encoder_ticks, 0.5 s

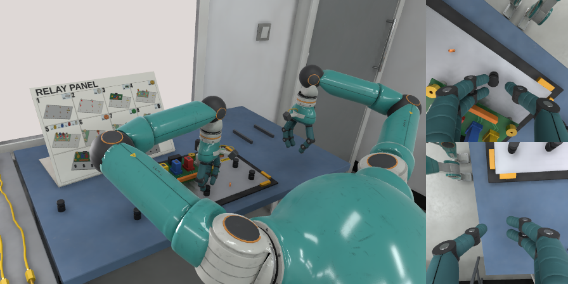R joints 110 98 -56 119 112 -101 52, 417 -311 118, 0 0 -100, 100 0 0, 30, tips 0 -24 146, 12 23 147, -12 23 146. L joints 123 47 -71 104 100 -94 27, 458 20 55, 1 0 -100, -52 86 -1, 24, tips 0 21 145, 12 -20 146, -12 -20 147. Torso joints 352. Base. Camera -208 529 623, 70 -55 -46, -58 -81 8
3299,3162,1410,3404,3325,897,2641,30,0,-24,146,12,23,147,-12,23,146,3445,2581,1241,3234,3188,974,2350,24,0,21,145,12,-20,146,-12,-20,147,352,0,0,2048

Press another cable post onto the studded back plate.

3297,3162,1409,3405,3324,899,2640,30,0,-24,146,12,23,147,-12,23,147,3415,2757,1268,3300,3219,954,2243,25,0,21,145,12,-20,146,-12,-20,146,353,0,0,2048
